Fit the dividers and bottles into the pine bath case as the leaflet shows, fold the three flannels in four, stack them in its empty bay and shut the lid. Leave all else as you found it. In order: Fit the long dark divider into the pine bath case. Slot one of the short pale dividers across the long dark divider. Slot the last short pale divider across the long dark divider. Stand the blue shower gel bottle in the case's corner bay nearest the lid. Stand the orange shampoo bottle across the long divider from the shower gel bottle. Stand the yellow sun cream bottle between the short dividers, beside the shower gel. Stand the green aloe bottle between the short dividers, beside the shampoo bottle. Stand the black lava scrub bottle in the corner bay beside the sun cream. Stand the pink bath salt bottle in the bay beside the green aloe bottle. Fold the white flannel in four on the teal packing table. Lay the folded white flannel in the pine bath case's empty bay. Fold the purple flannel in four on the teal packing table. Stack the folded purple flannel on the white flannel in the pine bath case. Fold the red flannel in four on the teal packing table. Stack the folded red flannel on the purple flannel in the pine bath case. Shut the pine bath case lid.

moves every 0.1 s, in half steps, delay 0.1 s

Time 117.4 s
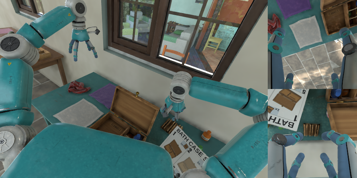C537 R557616357517596521487481597053t500467623i533500623m500533623r467500623e609564309 L437576414500600499598500479126t500573623i573500623m500427623r427500623e397556364

R589482494500502500500e537514430
R588484497502504499500e529512432
R589488499
R587496501
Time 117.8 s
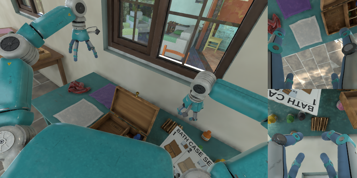C537 R576613356517596522489480597053t500467623i533500623m500533623r467500623e617567293 L437576414500600499598500479126t500573623i573500623m500427623r427500623e397556364

R586506508
R583516513
R583522518
R583526520
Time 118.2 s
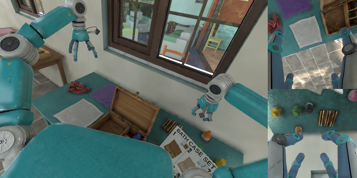C537 R595616358517596521489480597053t500467623i533500623m500533623r467500623e621572284 L437576414500600499598500479126t500573623i573500623m500427623r427500623e397556364

R583528520
R581528520
R582528522
R582530522
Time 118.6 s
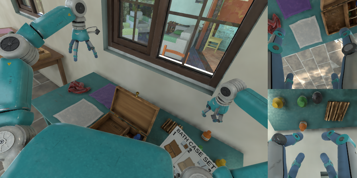C537 R613622363517596521489480597053t500467623i533500623m500533623r467500623e623575281 L437576414500600500598500479126t500573623i573500623m500427623r427500623e397556364

R581530520
R579530521501502497500e500504513
R573534521
R564540520
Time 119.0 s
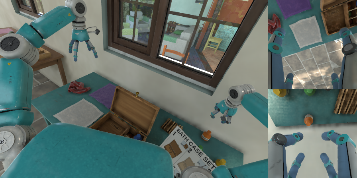C537 R630629367517596521489480597053t500467623i533500623m500533623r467500623e623578283 L437576414500600500598500479126t500573623i573500623m500427623r427500623e397556364

R550556516500500500500
R537566515
R524576513
R515582514
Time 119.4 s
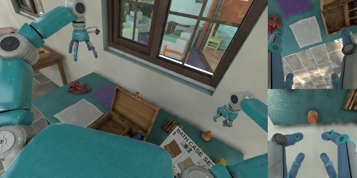C537 R640643371517596521489480597053t500467623i533500623m500533623r467500623e624581287 L437576414500600500598500479126t500573623i573500623m500427623r427500623e396556364

R511586513
R508586512
R508582512
R508574510e497528529
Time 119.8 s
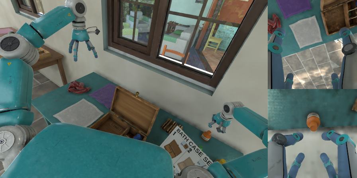C537 R643662374517596521489481597053t500467623i533500623m500533623r467500623e624588293 L437576414500600500598500479126t500573623i573500623m500427623r427500623e397556364

R507562508e497526527
R506548506e497522520
R503532503
R503518501
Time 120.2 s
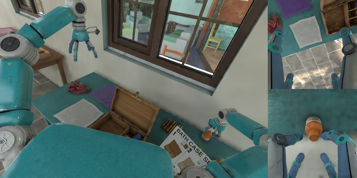C537 R644675376517596521489480597053t500467623i533500623m500533623r467500623e624594299 L437576414500600499598500479126t500573623i573500623m500427623r427500623e397556364

hold
hold
R497496499
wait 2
R500500500
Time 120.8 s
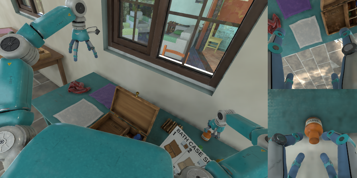C537 R644676377517596521489480597053t500467623i533500623m500533623r467500623e623595300 L437576414500600499598500479126t500573623i573500623m500427623r427500623e397556364

R501502502
R502508506
R503514508
R503522508
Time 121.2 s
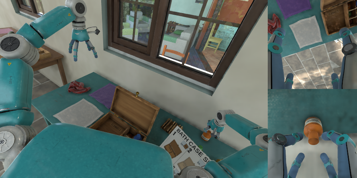C537 R645678378518596521489480597053t500467623i533500623m500533623r467500623e623596301 L437576414500600499598500479126t500573623i573500623m500427623r427500623e397556364

R500528506
R499524504
R500520500
R500512500
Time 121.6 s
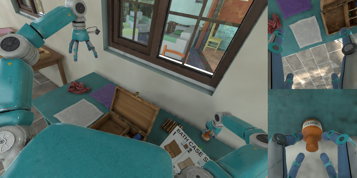C537 R645684379517596521489480597053t500467623i533500623m500533623r467500623e622599304 L437576414500600499598500479126t500573623i573500623m500427623r427500623e397556364

R499506498
hold
hold
R501498497
hold
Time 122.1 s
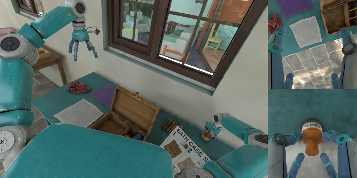C537 R645685379517596522489480597053t500467623i533500623m500533623r467500623e622601304 L437576414500600499598500479126t500573623i573500623m500427623r427500623e397556364

Rt500503501i495500500m500496501r505500500
Rt500504501i494500500m500495501
Rt500504500m500495500r505500500
Rt500506500i494500500m500494500r506500500
